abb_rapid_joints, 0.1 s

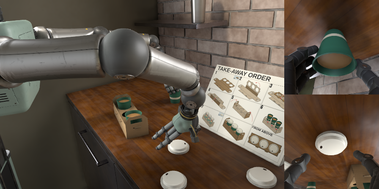R joints 95 30 -121 77 -42 26 -36, 621 -117 965, -1 44 -90, -100 -3 0, 84, tips 0 -52 145, 23 103 129, 0 50 147, -23 103 129. L joints 88 26 -115 32 -51 26 -10, 787 360 989, 33 -17 -93, 47 88 0, 75, tips 0 52 145, 23 -34 147, 0 -40 147, -23 -34 147. Torso joints 842. Base. Camera 321 -831 1452, 21 91 -36, 96 -25 -8
T_ROB_R: MoveAbsJ [95.1,29.8,-121.0,77.5,-41.7,26.5,-36.1], vmax, fine, tool0;
T_ROB_R: g_MoveTo 84.2;
T_ROB_R: Set_thumb [0.0,-51.8,145.0];
T_ROB_R: Set_index [23.0,102.7,129.1];
T_ROB_R: Set_middle [0.0,50.1,146.7];
T_ROB_R: Set_ring [-23.0,102.7,129.1];
T_ROB_L: MoveAbsJ [88.2,26.3,-114.8,31.5,-51.0,26.2,-10.2], vmax, fine, tool0;
T_ROB_L: g_MoveTo 74.6;
T_ROB_L: Set_thumb [0.0,52.2,145.2];
T_ROB_L: Set_index [23.0,-33.8,146.9];
T_ROB_L: Set_middle [0.0,-40.1,146.7];
T_ROB_L: Set_ring [-23.0,-34.1,147.0];
Set_torso [841.9];
Set_base [0.0,0.0,0.0];

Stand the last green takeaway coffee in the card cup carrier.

T_ROB_R: MoveAbsJ [95.1,29.8,-121.0,77.6,-41.7,26.4,-36.1], vmax, fine, tool0;
T_ROB_R: g_MoveTo 84.3;
T_ROB_R: Set_thumb [0.0,-51.3,145.1];
T_ROB_R: Set_index [23.0,103.0,129.1];
T_ROB_R: Set_middle [0.0,50.5,146.7];
T_ROB_R: Set_ring [-23.0,103.2,128.8];
T_ROB_L: MoveAbsJ [88.3,26.6,-114.6,32.0,-51.1,25.9,-10.2], vmax, fine, tool0;
T_ROB_L: g_MoveTo 55.2;
T_ROB_L: Set_thumb [0.0,39.3,144.2];
T_ROB_L: Set_index [23.0,-34.5,146.4];
T_ROB_L: Set_middle [0.0,-36.9,146.0];
T_ROB_L: Set_ring [-23.0,-37.7,146.8];
Set_base [-0.2,0.1,0.0];
